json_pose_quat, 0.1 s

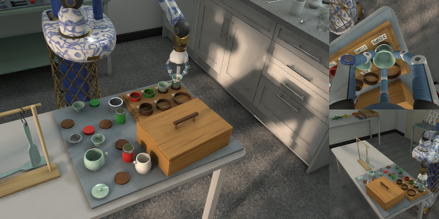R 420 395 102, 0 0 -100, 82 57 0, 48, tips 0 -31 146, 27 16 147, -28 16 146. Base. Camera 1551 -265 979, -68 36 -64, 43 90 6
{"arm": {"position": [0.420, 0.395, 0.102], "rotation": [0.001, 0.463, 0.886, -0.001], "gripper": 0.048, "thumb": [0.000, -0.031, 0.146], "index": [0.027, 0.016, 0.147], "middle": [-0.028, 0.016, 0.146]}, "base": [0.000, 0.000, 0.000]}

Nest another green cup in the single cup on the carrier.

{"arm": {"position": [0.419, 0.395, 0.091], "rotation": [0.011, 0.463, 0.886, -0.006], "gripper": 0.033, "thumb": [0.000, -0.024, 0.144], "index": [0.018, 0.011, 0.144], "middle": [-0.020, 0.012, 0.144]}}
